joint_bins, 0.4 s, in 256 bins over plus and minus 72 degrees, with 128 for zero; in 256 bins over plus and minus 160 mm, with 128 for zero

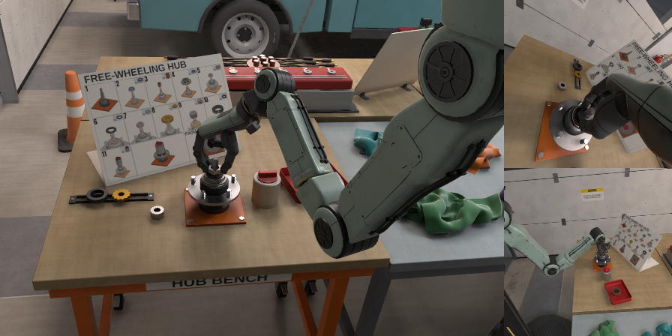R joints 17 18 104 25 -94 -36, 627 -63 129, 0 0 -100, 89 46 0, 22, tips 18 35 148, 31 77 150, 8 76 149, -13 48 75. Torso joints 691. Camera -103 557 774, 58 -59 -56, -68 -73 7

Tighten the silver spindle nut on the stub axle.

116 121 139 91 137 182 16 129 129 128 128 128 128 128 128 128 128 129 126 128
